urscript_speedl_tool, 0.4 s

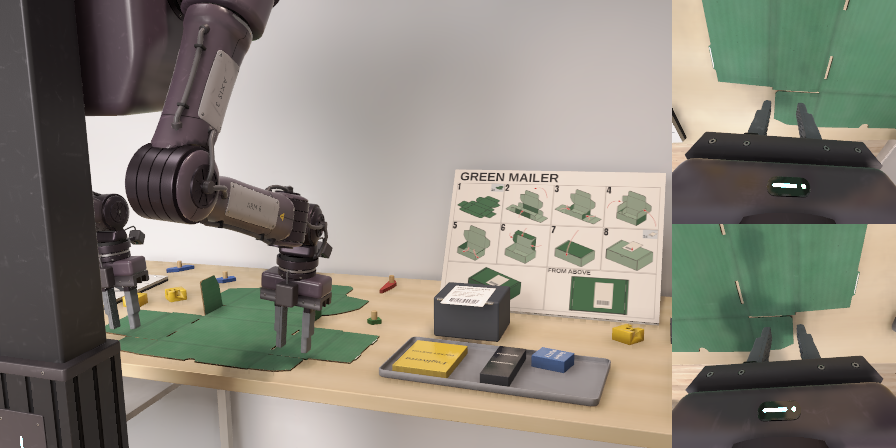R -88 455 1281, -9 99 4, 91 10 -40, 36. L -411 454 1421, 9 100 -4, 92 -10 -39, 36. Base. Camera 492, -1 19 98, 100 3 0

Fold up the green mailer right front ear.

speedl(in_tool([-0.004, 0.002, 0.001, 0.00, 0.00, 0.00]), a=5) # right
rq_move(172) # right
speedl(in_tool([-0.004, -0.002, 0.001, -0.03, 0.01, 0.00]), a=5) # left
rq_move(171) # left
set_base([0.000, 0.000, 0.000])
